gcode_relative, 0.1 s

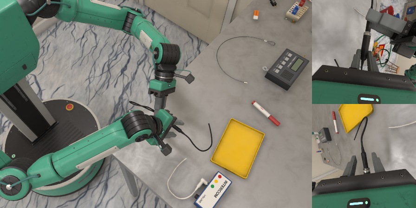R 664 274 929, 26 61 -74, 0 -77 -64, 41. L 579 282 928, 35 -61 -71, -1 -76 65, 17. Camera 874 -71 1820, -32 37 -87, 76 65 0

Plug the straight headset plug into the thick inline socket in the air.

T1 G91 G1 X1.4 Y-2.9 Z2.5
T2 G91 G1 X0.0 Y0.0 Z0.0 A0.0 B0.0 C0.0 S0.0
